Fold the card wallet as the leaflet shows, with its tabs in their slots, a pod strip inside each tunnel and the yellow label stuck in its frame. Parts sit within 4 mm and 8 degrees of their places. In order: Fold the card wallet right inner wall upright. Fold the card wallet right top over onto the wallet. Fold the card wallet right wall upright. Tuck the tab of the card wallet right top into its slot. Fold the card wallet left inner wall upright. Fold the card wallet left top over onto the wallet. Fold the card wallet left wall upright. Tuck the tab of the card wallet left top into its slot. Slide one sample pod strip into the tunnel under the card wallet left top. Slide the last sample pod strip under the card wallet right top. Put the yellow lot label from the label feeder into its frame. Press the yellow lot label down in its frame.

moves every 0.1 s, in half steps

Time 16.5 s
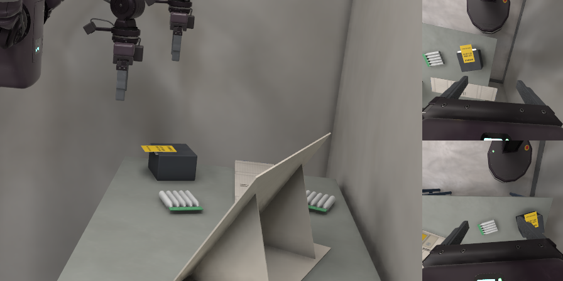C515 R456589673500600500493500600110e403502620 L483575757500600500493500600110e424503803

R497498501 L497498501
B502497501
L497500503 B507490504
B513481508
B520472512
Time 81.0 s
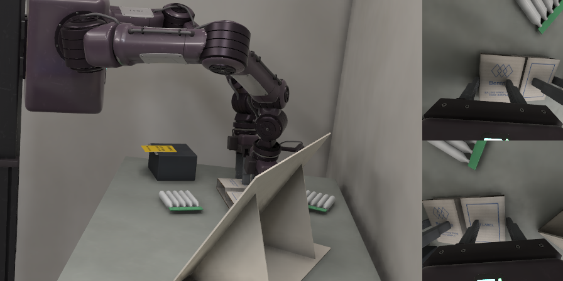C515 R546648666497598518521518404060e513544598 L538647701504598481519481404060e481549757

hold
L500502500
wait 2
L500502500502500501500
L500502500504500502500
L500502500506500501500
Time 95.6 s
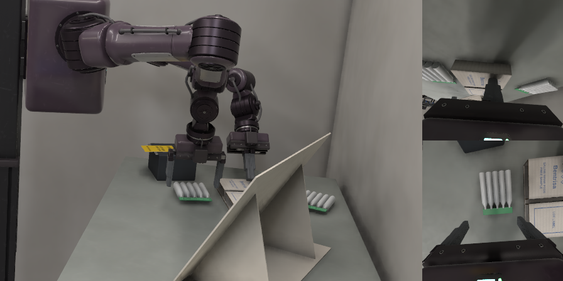C515 R504640666496598520598500520110e507541585 L543645702513578439598500520000e468572775

R507482523
R513472543
R511494534
R503520512
R500520500
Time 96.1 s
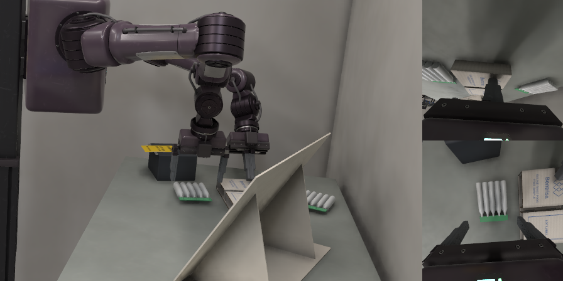C515 R507639672496598519598500520110e509540591 L544645702513578439598500520000e468572775

hold
hold
hold
hold
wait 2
R500518500500502500494
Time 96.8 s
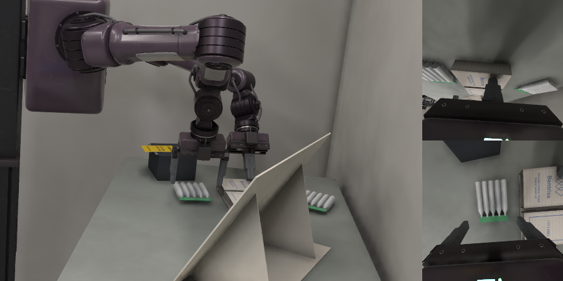C515 R507641672496598520598500520110e510541591 L544645702513578439598500520000e468572775

R503538499
R503542499e508518512
R500538500e507514510
R500534500e506516511
R500530500
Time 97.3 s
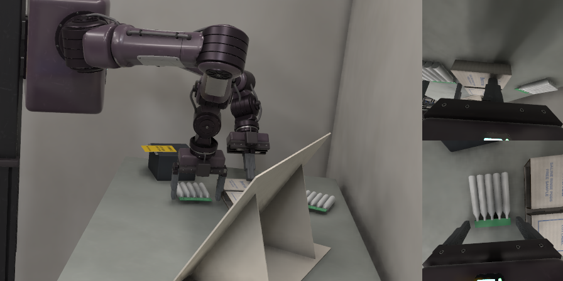C515 R507651672496598520598500519104e511545594 L544645702513578439598500520000e468572775

R498516499
hold
hold
R500500500500500500466
hold
hold
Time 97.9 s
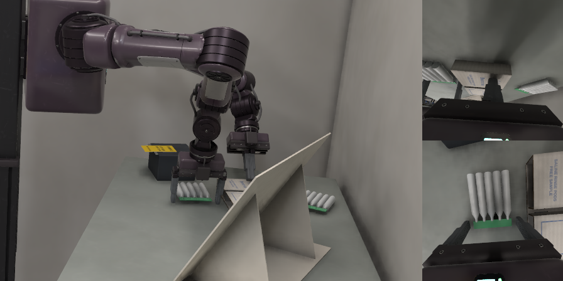C515 R507653671496598519598500519100e511547594 L544645702513578439598500520000e468572775

hold
hold
hold
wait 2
R497476501
R493454501500504500500
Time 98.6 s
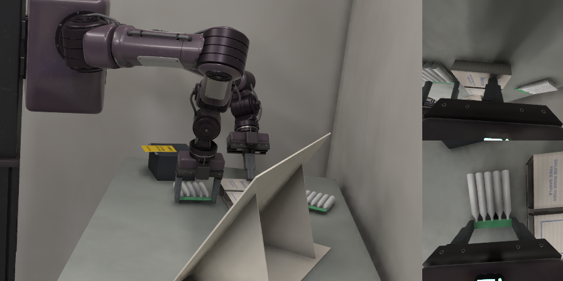C515 R507651672496598520598500519083e511546593 L544645702512578439598500520000e468572775

R479456503500522500500
R457472507500542500500
R439488509500562500500
R426498512500576500500
R426502517500580500500
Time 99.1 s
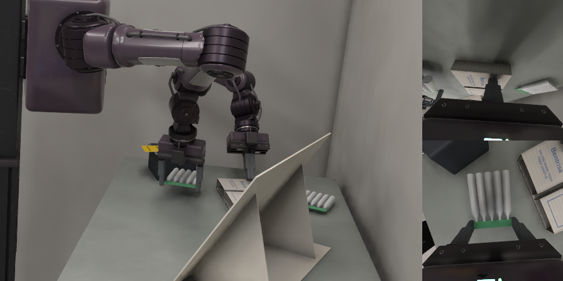C515 R495645673505598519597500474083e512546596 L544645702513578439598500520000e468572775

R431502521500578500500
R448504531500580500500
R471506544500584500500e511510626
R507508547500586500500e498480609
R547506541500584500500e492466575
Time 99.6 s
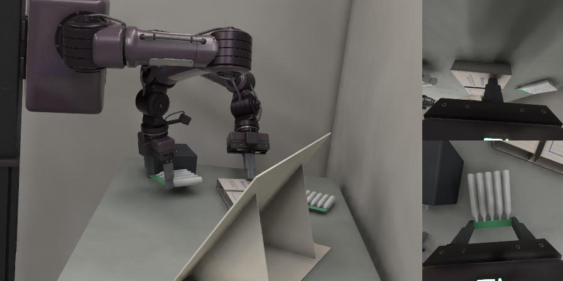C515 R485646683517598510551499414083e516548625 L544645702513578439598500520000e468572775

R559516529500566500500e493476543
R545532516500538500500e498504519
R525532507503516499500e500514504
R509514500503506499500
R501500498
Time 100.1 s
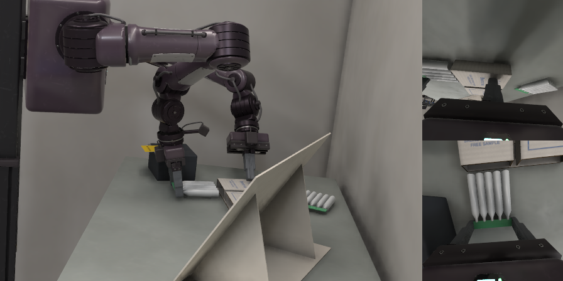C515 R495652688519598503519500402083e515547631 L544645702513578439598500520000e468572775

hold
hold
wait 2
R507498499
R513496500
R517496501
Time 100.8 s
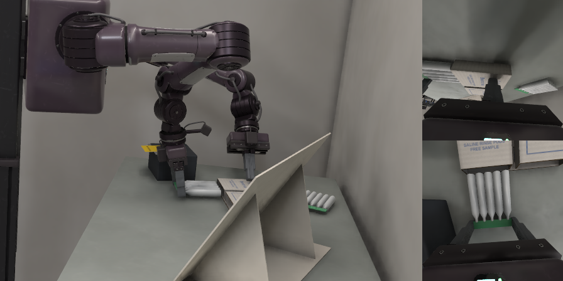C515 R497652688519598504519500402083e515547631 L544645702513578439598500520000e468572775

R521496503501500498500
R522498504
R521498503
R513498501
hold
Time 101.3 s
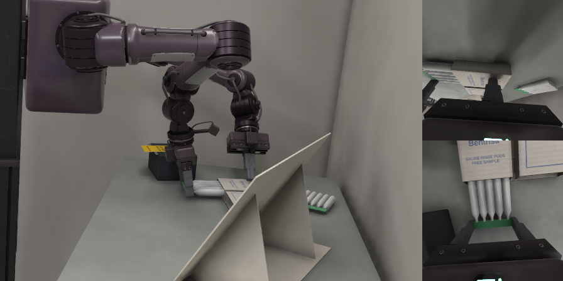C515 R502651689520598504519500402083e515546629 L544645702513578439598500520000e468572775

hold
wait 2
R524500505
R550500510
R561500510
R559498510
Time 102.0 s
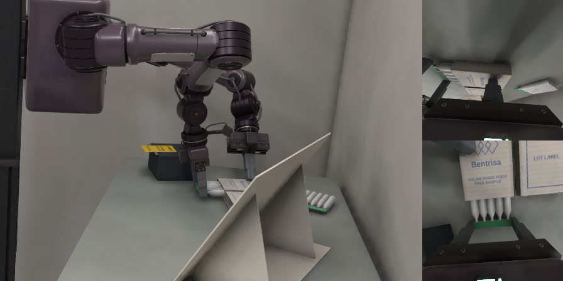C515 R512652691520598504519500402083e515546627 L544645702513578439598500520000e468572775

R550500510
R539502507500500500514
R521500503
hold
hold
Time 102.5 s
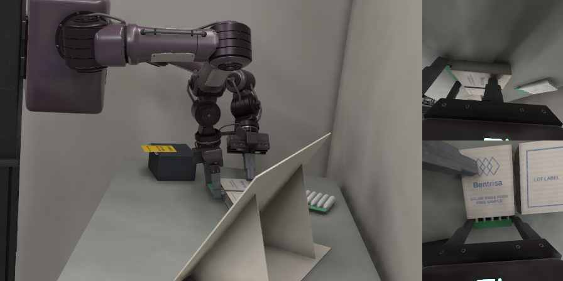C515 R519652692520598504519500402097e516546627 L544645702513578439598500520000e468572775

R496500500502500496500
R486502498502500486500
R474502495505500476500
R468500492504500471500e496498529
R468500492504500473500e494502537
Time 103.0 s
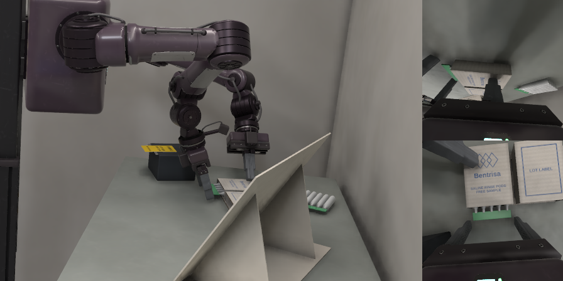C515 R514652691537593506519499402097e515546630 L544645702513578439598500520000e468572775

R479500497504500482500e496504529
hold
hold
R499500497500500500460
R499498497500500500460
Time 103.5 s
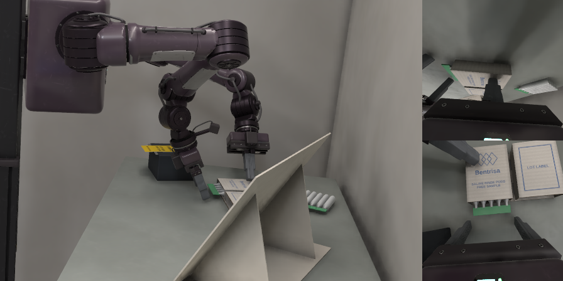C515 R512652691542590508519499402097e514546634 L544645702513578439598500520000e468572775

R498498499499500502460
R500500500
R500500500500500500460
hold
hold
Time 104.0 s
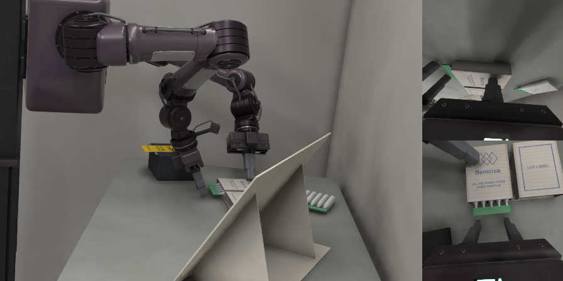C515 R512652691542591507519499402052e514546634 L544645702513578439598500520000e468572775

hold
R503500499
R517500501
R531498503
R537498506
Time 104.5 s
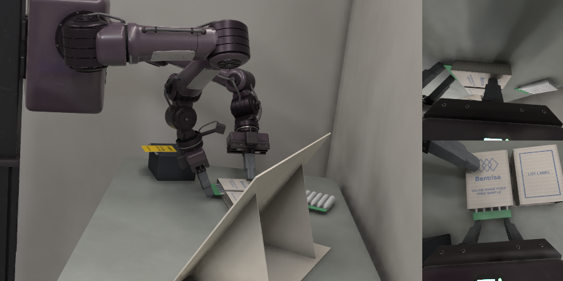C515 R517652692542591507519499402052e515546633 L544645702513578439598500520000e468572775

R534500507
R528500506
R522498504
R513498501
hold
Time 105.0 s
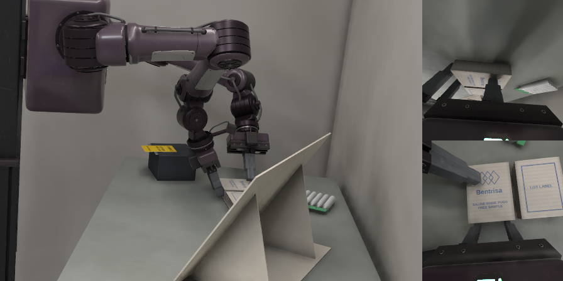C515 R523652693542591507519499402052e515546631 L544645702513578439598500520000e468572775

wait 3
R499500497
hold
R498500499
hold
hold
R483480494
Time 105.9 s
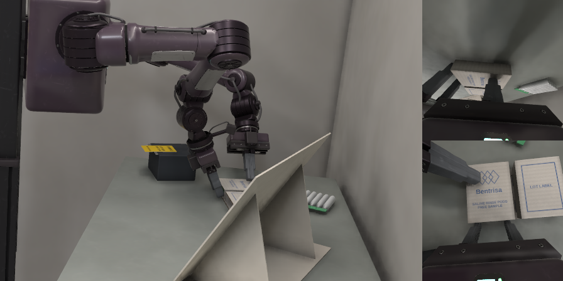C515 R522652693541591507519499402052e515546631 L544645702513578439598500520000e468572775

R471460491500498500540
R487450490497490501540
R517450486496480505540
R552448482491470509540e496452437
R580450479489462510540e492456435
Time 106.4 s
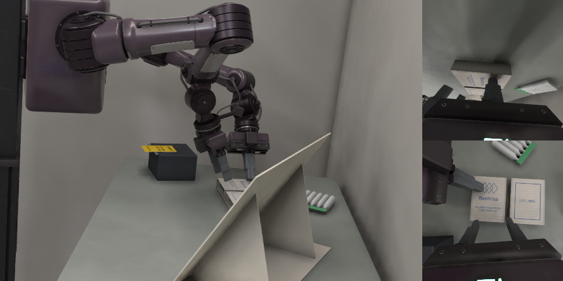C515 R527638689536593510536496407069e514537622 L544645702513578439598500520000e468572775

R598458479491458511540e492470437
R602470479492456512534e493482453
R607482477493454510500
R608494475494454508500
R610502476494454508500
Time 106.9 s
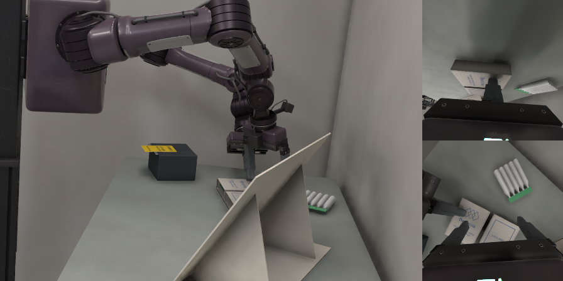C515 R556633683521597515572495430110e513532611 L544645702513578439598500520000e468572775

R609504477494454508500e509528528
R605508478497454507500e512542541
R599514477499458506500
R571524484500470504500
R539534492500482500500e505552542
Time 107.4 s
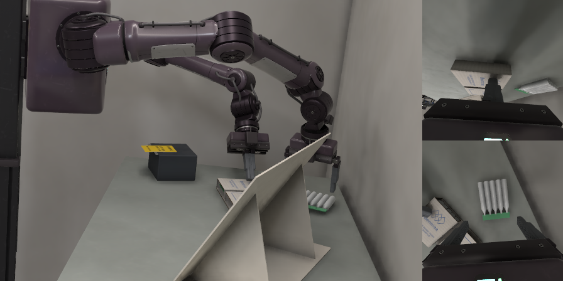C515 R580638678508598519592500460110e515541622 L544645702512578439598500520000e468572775

R515526496
R503510497
R498500499500500500500
hold
hold
hold
